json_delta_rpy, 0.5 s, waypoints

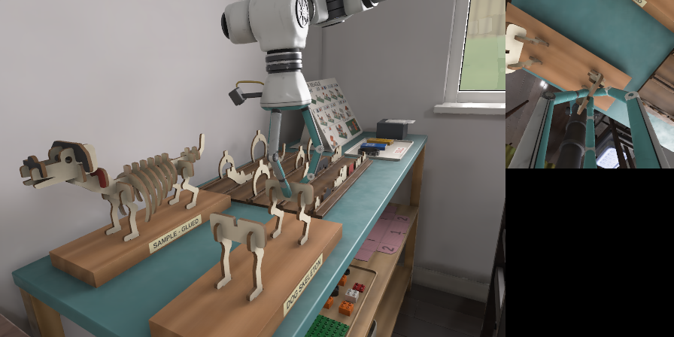R 440 -110 126, -3 6 -100, -49 -87 -4, 6, tips 0 -8 200, 9 6 198, -8 6 199. Base. Camera 471 459 342, 6 -95 -29, -100 -4 -5

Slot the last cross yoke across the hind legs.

{"arm": {"position": {"x": 0.4, "y": -0.4, "z": -1.3}, "grip": 0.08, "thumb": {"thumb_x": 0.0, "thumb_y": -4.5, "thumb_z": 0.3}, "index": {"index_x": 3.6, "index_y": 2.3, "index_z": 0.3}, "middle": {"middle_x": -3.8, "middle_y": 2.3, "middle_z": 0.2}}, "base": {"forward": 0.0, "left": 0.1, "turn_left": 0.0}}
